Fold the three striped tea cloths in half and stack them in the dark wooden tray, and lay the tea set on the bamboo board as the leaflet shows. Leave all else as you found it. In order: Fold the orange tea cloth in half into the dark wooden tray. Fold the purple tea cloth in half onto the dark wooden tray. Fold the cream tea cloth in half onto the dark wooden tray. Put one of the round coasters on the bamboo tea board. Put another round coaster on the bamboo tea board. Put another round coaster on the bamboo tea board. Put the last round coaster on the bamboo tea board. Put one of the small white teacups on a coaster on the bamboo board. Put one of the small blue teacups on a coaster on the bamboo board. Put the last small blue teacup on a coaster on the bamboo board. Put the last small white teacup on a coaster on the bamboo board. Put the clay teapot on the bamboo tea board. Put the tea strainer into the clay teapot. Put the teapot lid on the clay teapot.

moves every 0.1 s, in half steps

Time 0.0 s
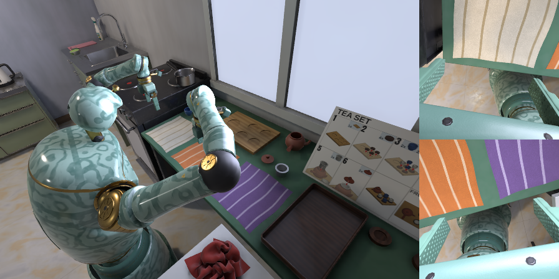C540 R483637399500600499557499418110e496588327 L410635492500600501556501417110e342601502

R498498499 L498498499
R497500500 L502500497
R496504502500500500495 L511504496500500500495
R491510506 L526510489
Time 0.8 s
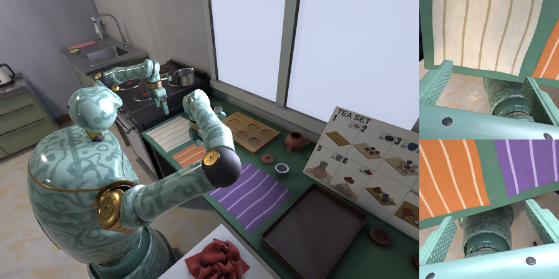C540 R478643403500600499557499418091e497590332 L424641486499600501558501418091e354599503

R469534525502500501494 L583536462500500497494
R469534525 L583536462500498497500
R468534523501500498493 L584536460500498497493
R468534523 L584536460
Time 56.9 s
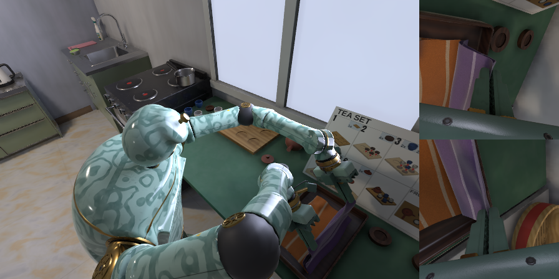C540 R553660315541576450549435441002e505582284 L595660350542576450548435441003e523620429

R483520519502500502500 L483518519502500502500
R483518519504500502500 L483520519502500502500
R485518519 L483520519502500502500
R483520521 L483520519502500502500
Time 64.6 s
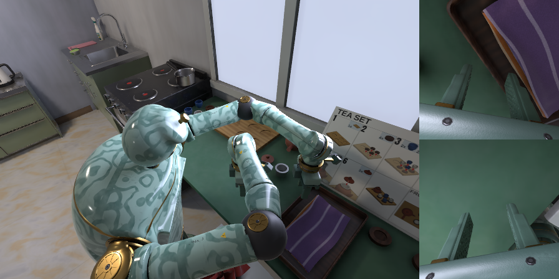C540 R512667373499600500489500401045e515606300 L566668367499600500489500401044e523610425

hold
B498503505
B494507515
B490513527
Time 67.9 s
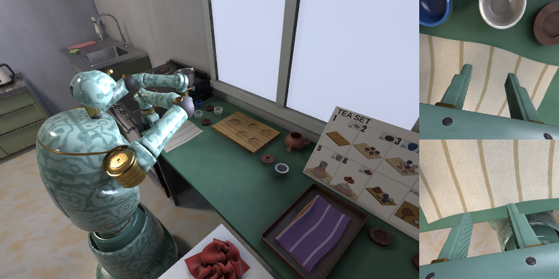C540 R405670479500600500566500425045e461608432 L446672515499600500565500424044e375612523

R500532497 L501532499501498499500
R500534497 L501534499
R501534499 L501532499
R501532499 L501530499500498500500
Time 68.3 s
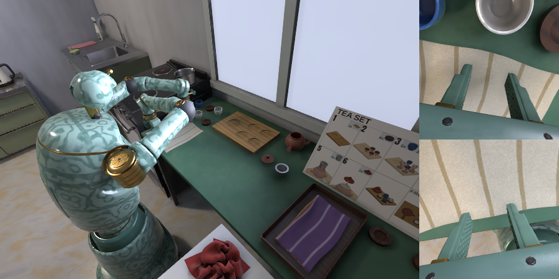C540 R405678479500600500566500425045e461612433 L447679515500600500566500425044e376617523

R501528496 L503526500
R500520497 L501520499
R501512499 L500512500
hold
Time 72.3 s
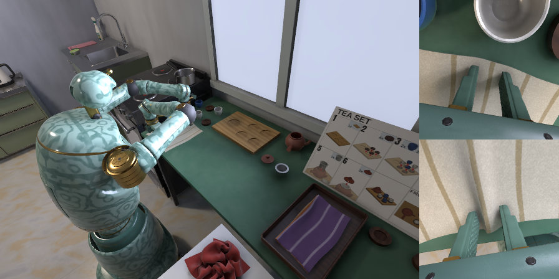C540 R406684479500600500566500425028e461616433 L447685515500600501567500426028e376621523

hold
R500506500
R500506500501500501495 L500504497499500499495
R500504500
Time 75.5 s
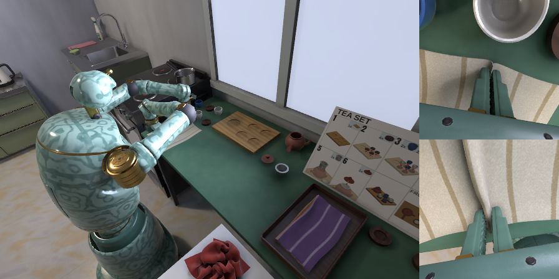C540 R406684479500600500566500425009e461616433 L447685515500600501567501426002e376621523

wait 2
R500502500 L500502500
R500496500500498500500 L500496500497500500500
R500486500 L499486499
R499474499 L499474499
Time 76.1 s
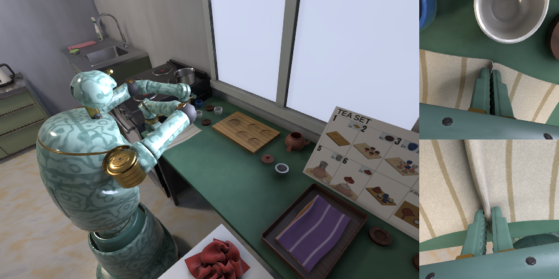C540 R406683479500600500566500425009e462615433 L447684515500600499567499426002e376620523

R499462499 L500462497
R500456500 L499454499
R500452500 L499452499
R500452500 L500452500
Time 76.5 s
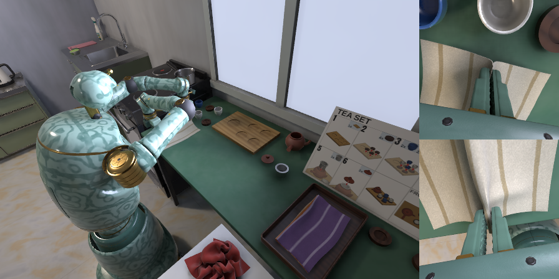C540 R406674479500600500566500425009e461610432 L447675515500600499567499426002e375615523

R499452499 L500452500
R499450499 L499450499
R501448499499498499500 L499448499499500499500
R503448497 L500446500497498497500
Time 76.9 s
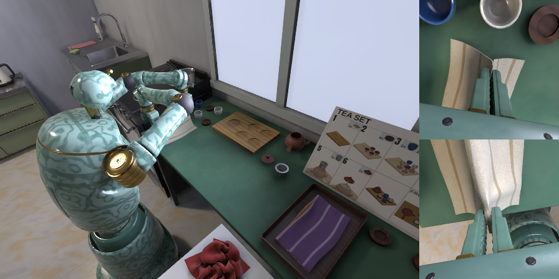C540 R406664479500600500567500426009e461603431 L447665515501600499567499426002e375609523

R504448496497498497500 L500448500497498497500
R504450496496496496500 L500452500497496497500
R506456494494496494500 L501456501496496496500
R510464493494494494500 L501464501494494494500
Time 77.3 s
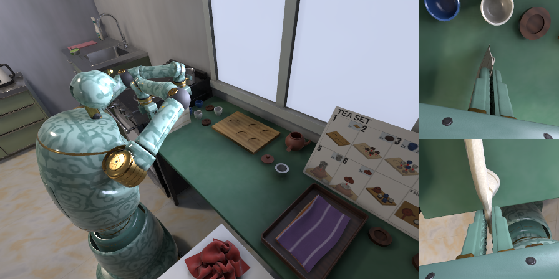C540 R407654478503600497569496427009e459595429 L447655515503600496569495428002e374604522

R516470490492490491500 L501468501492490491500
R520472486489486489500 L501472504490486490500
R523474483487484487500 L499474507487482487500
R528476480486480483500 L499476507485480484500
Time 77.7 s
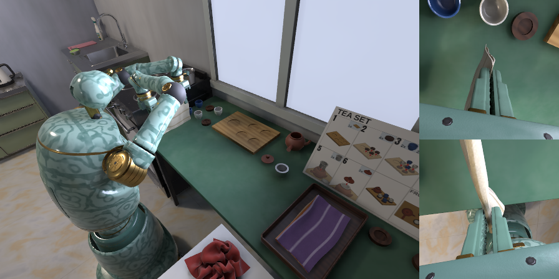C540 R411648475511599491575486435009e456589428 L447649516511599490575485435002e370603524

R533480479485478482500 L497478506486478483500
R535482479486476480500 L497482506487476482500
R535484479487476482500 L499484504489476483500
R534488480490476482500 L499488504489476483500
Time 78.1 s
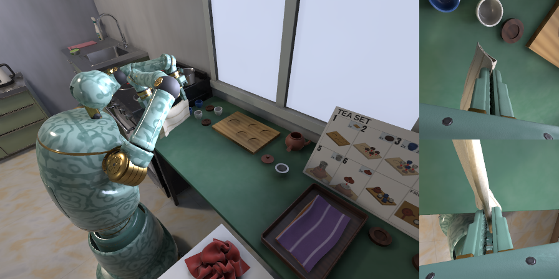C540 R419644471526595484581470451009e452581425 L447645518526595484582470451002e362604528

R535490482492476483500 L497490503490476484500
R535490485493478484500 L497492503492478486500
R538490485494478486500 L499492501493478484500
R538492485494478486500e506486483 L499492501494478486500
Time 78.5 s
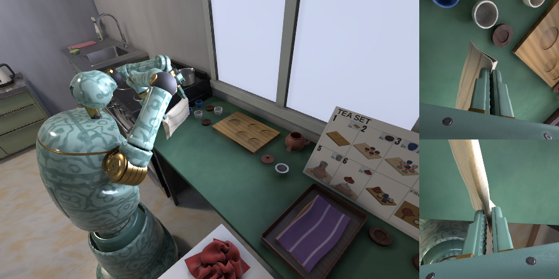C540 R427642468539591485585458467009e451576422 L447643519539591484584458467002e354605531

R538492485494476486500 L497492500494476486500
R540494486496476484500 L499494499496476487500
R541494487497478486500 L497494497497476486500
R540496489497478486500 L497496497499478487500
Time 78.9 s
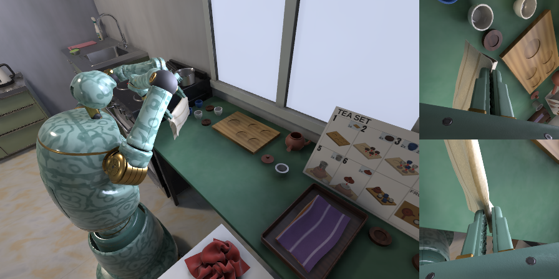C540 R436641465550586490584449483009e453573417 L446642519551586490584448484002e348606532

R535498490497480489500 L499498496497482489500
R528498492497484492500 L500498497497484492500
R518498493500490494500 L499498499499488496500
R511498497501494496500 L499498499500492497500
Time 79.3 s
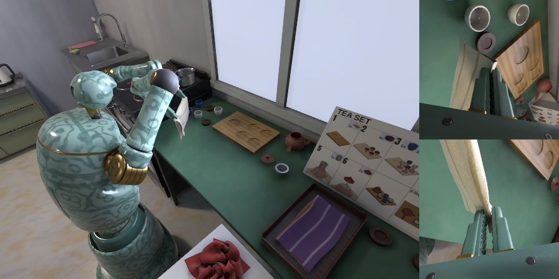C540 R442641464557582495582443493009e455571413 L446642518557582495582443494002e345606533

R504498499
hold
hold
hold
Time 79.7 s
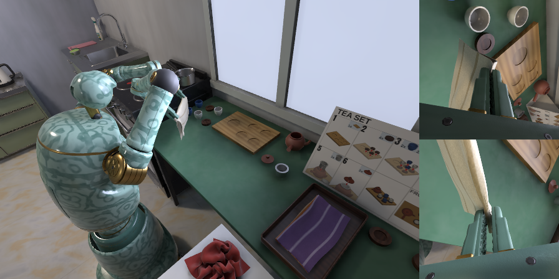C540 R443641464557582496582442494009e455571413 L446642518557582496582442495002e345606533

hold
B501498496
B503496491
R503500497 B506493486
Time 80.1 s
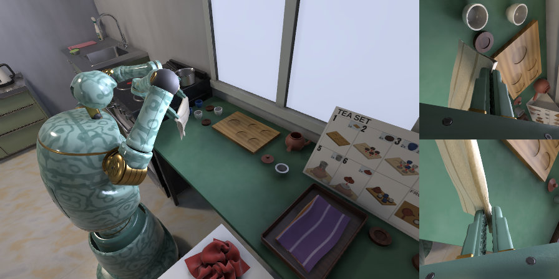C540 R444641462557582495581442493009e456571412 L449642517558582495581442494002e347606533

B508490480
B510487474
B511485470
B513483466
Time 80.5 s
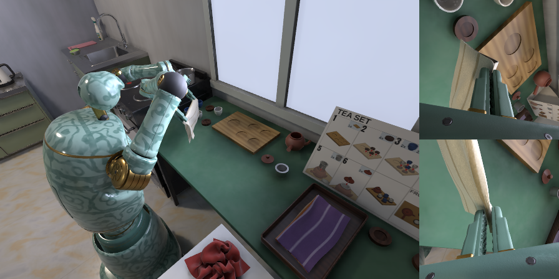C540 R456641454557582491581443487009e464571403 L464642508557582491581442489002e364606531

B515480461
B516478457
B517477454
B518475451
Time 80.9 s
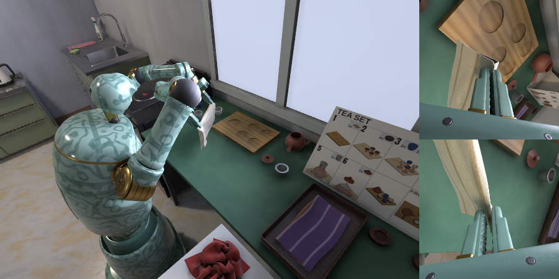C540 R474641439555582484579443477009e476571386 L489642491555582484579442479002e393606526

B518474448
B519473446
B520472445
B521472444
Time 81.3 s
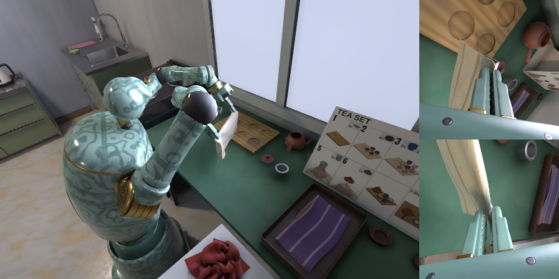C540 R494641416552582476574443465009e487571364 L516642465552582475575442467002e427606515

B520472444
B520472445
B520472446
B519473447
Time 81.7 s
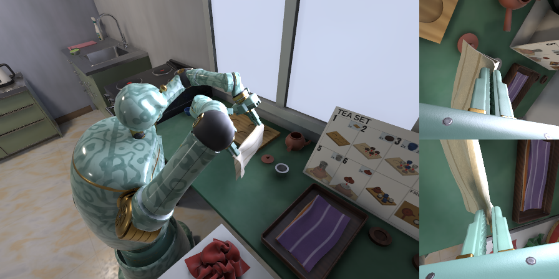C540 R510641389548582468567443454009e495571339 L541642434547582467568442455002e461606498

B519474449
B518476452
B517477455
B515479459
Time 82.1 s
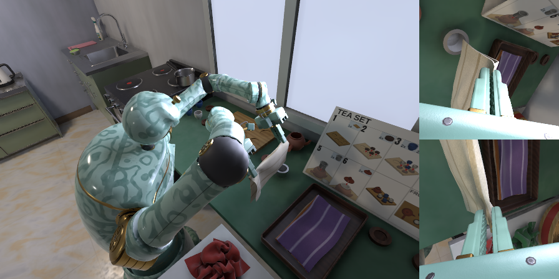C540 R521641363542582461560443444009e499571316 L558642403542582461561442445002e488606478

B513481463
B512484467
B511486471
B509489477
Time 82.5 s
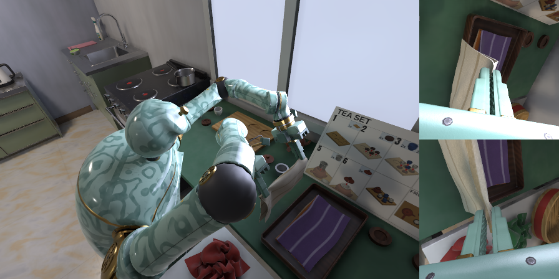C540 R526641344538582457554443439009e500571300 L567642381538582457555442440002e505606462

B507491482
B505494487
B503496493
hold
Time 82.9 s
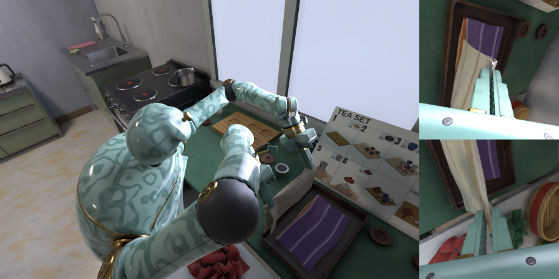C540 R528641337537582456552443436009e499571293 L570642371536582455553442437002e511606455

hold
hold
hold
hold
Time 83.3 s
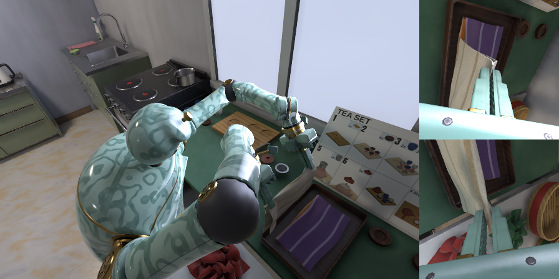C540 R528641337537582456552443436009e499571293 L570642371536582455553442437002e511606455

hold
hold
hold
hold
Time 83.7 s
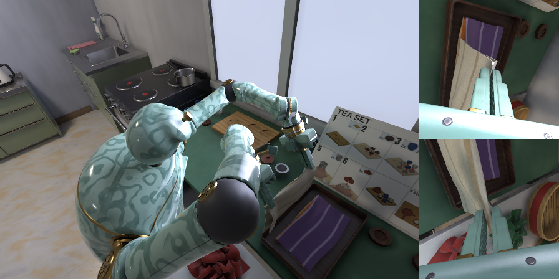C540 R528641337537582456552443437009e499571293 L570642371536582455553442437002e511606455

hold
hold
hold
hold
R502498498 L502498498
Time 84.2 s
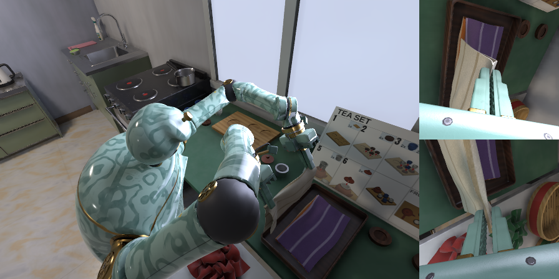C540 R528641337537582456552443436009e499571293 L570642371536582455553442437002e511606455

R504500498 L504498498500500498500
R510500496498500500500 L510500496
R516500494 L516500494500502498500
R524500489498500498500 L524500489498500498500
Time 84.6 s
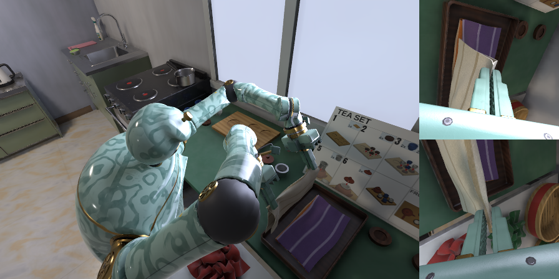C540 R530641336536582455552442437009e500571293 L572642371537581455552442437002e512606454

R528502485498500496500 L526502487498500496500
R528500485496500496500 L528502485498500496500
R528500485 L528500485496500496500
R528502483496498496500 L528500483496500496500
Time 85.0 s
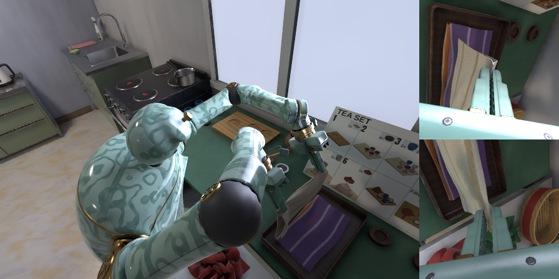C540 R536641333538580453551440438009e500572292 L578642368538580453551440438002e515608450

R526502481 L526502481496500496500
R524502481496500496500 L523502479
R521502479 L523502479496500496500
R521504477496500496500 L521502477496500496500
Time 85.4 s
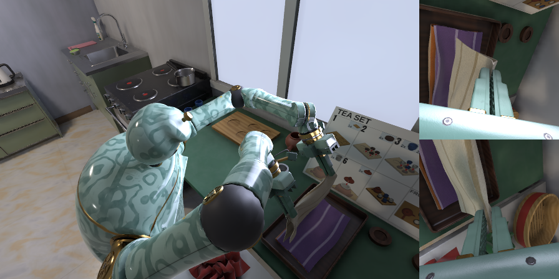C540 R542642329540578451549437440009e501572291 L584643363540578452549437440002e518609446

R519504475 L519502475496500496500
R519504475496500496500 L519502475496498496500
R519504475496500496500 L519504475496498496500
R519504473494500496500 L519504475496500496500
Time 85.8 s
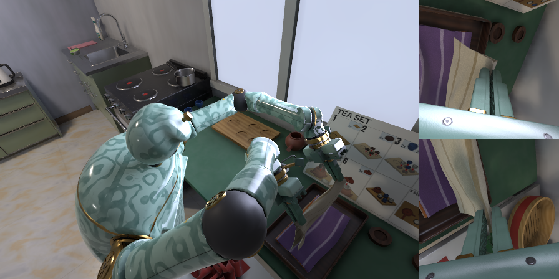C540 R547643324542576449548434442009e501573288 L588644358542576450548435442002e520611441

R517504474496500496500 L519504473496500494500
R517504474496500496500 L519504473496500494500
R517506474496500496500 L517504474496500496500
R519506475 L519506475496500496500
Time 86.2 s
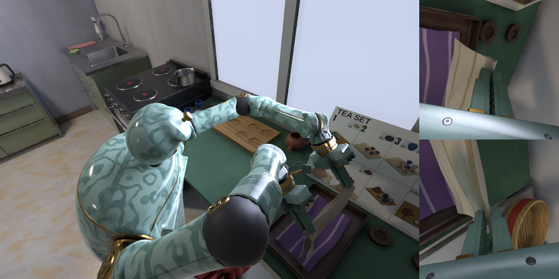C540 R551645318544573447546431444009e502574286 L593646353544573447546432444002e522613436

R519506475498500498500 L519506475
R519506473498500498500 L519506473496500498500
R521508469498500498500 L521508469
R521510471498500498500 L521510471498500498500
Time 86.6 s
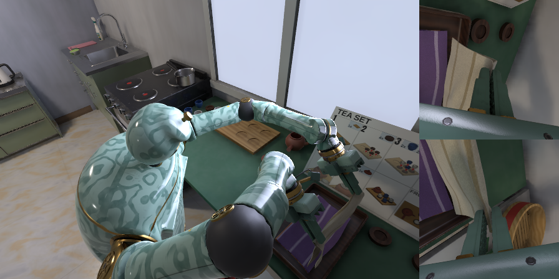C540 R556646313544572446545430445009e503575283 L598648347544572446546430445002e525616429

R519512475 L519508475
R510512486 L512510486
R502514496 L502514496
R492518508502500502500 L492518508502500502500
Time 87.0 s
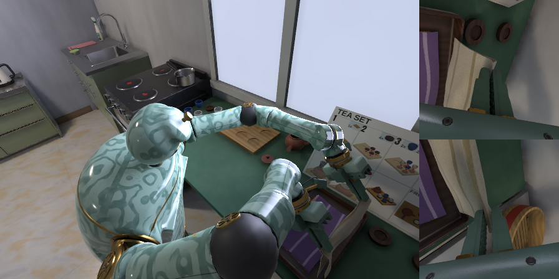C540 R558649309545571446545430445009e504577282 L600650344545571446545430445002e526618425

R484522518506500504500 L484522518506500504500
R481524521506500506500 L481524523506500504500
R481524521506500504500 L481522521504500504500
R483522522504500504500 L483522520504500504500e495498522
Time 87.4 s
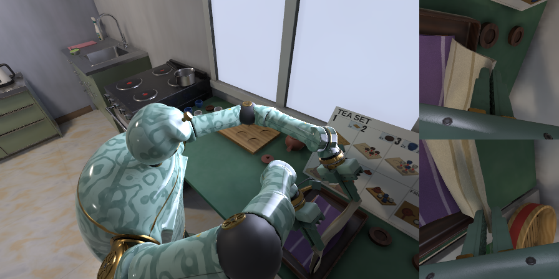C540 R555655313542574448547433442009e506580283 L597655348543574448547433443002e525619429

R483520520504500504500 L483522520504500504500
R483520520 L483520520
R483520520502500502500 L483520520502500502500
R483520520502500502500 L483520520504500502500
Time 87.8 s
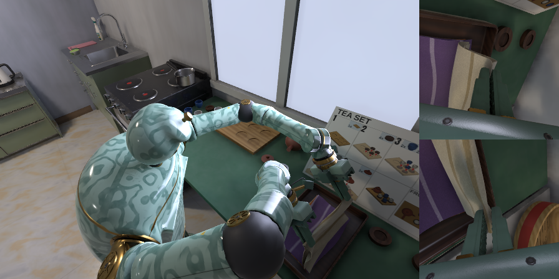C540 R552659317541576450548435441009e508582285 L594660352541576450549435442002e524619434

R483520520504498502500e510516506 L483520520
R482520518e510516506 L482522518502500502500
R482522518502500502500e510516510 L484522518502500502500
R483522520502500504500 L485520520504500502500
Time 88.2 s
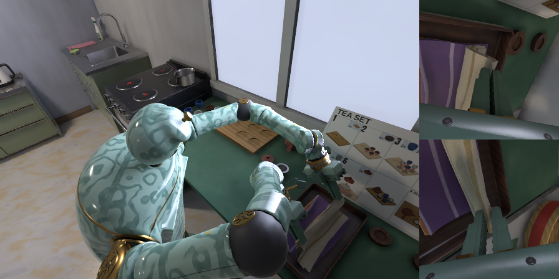C540 R548664321540578451549437440009e510585287 L590665356541577451549437440002e522620438

R482522518504500504500 L482520518504500504500
R482522518 L482522518
R484522518504500502500 L484522518502500502500
R485520520 L484522518502502502500
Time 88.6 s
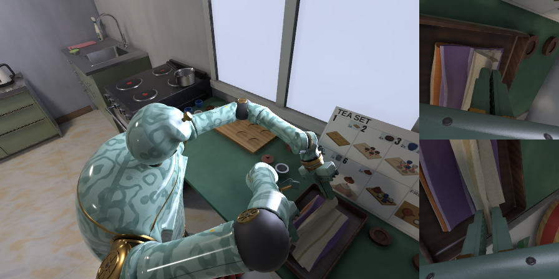C540 R545669326539580453551439439009e511588290 L587670360539579453551439439002e521622442

R482520518 L484520518
R482520518 L482520518
R484520516 L484518518
R486516514 L486516516
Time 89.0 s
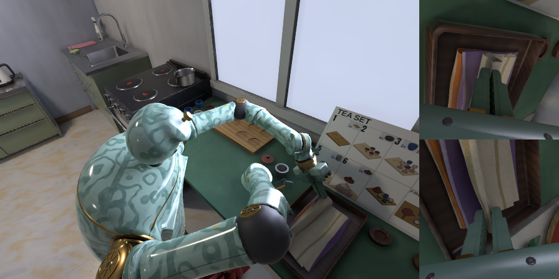C540 R542673329538580454551440438009e513591293 L584674364538580453551440438002e519624446

R488512512 L488512512
R492508508 L492508508
R496504506 L496504504
L498502502
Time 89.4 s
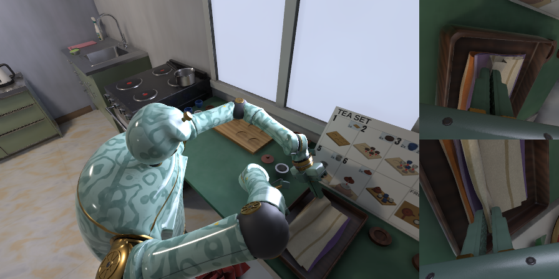C540 R540675331538580454551440438009e513592296 L582676366538580453551440438002e518625448

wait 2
L498498500
R498500500
R496502500 L498500502
R494504502500500500510 L496502502502498500512
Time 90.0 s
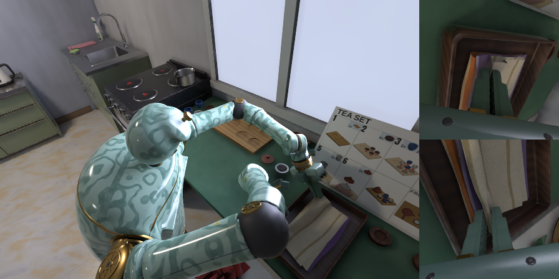C540 R540676332538580454551440438014e513593296 L582677366538580453551440438005e518625449

R494502502500500500505 L496502504
R494498502500500500507 L496500502500500500511
R496496504 L496498502
L496496502
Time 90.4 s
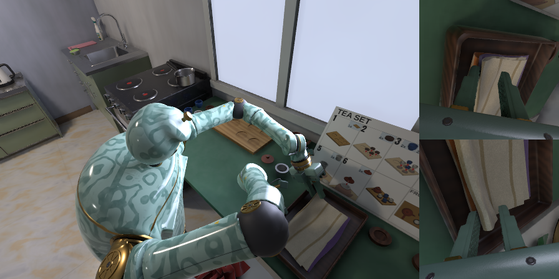C540 R539676332538580454551440438026e513593296 L581677367538580454551440438026e517625449

R498498502
R496496502 L496496502
R496492504 L496492502
R494488504 L494488506
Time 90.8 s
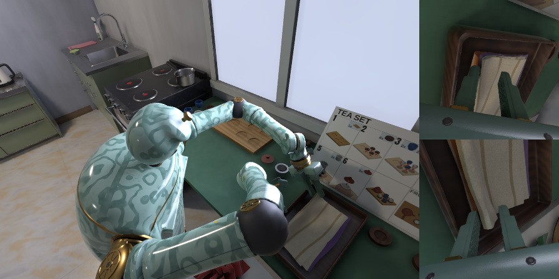C540 R539675333538580454551440438026e513592297 L581676367538580454551440438026e517625450

R492482508 L492480508
R488474512500500500504 L488474512500500500504
R484462516 L484464516
R484458518 L482458518
